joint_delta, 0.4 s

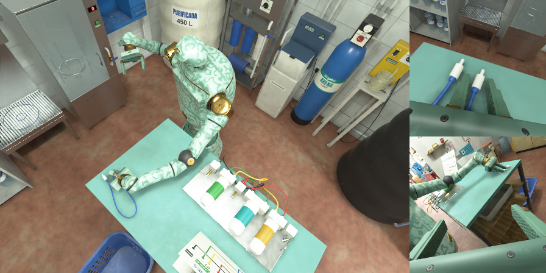R joints -12 52 50 133 -79 92 -51, 331 -286 217, 33 89 -31, 86 -41 -29, 110. L joints 68 20 -34 45 -115 82 -92, 698 153 15, 30 -75 -58, -93 -36 -1, 28. Torso joints 283. Base. Camera 636 741 1186, -36 -38 -85, -82 56 9

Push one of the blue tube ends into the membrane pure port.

R500500499500500500500500 L502499500496500500498472 B500500500
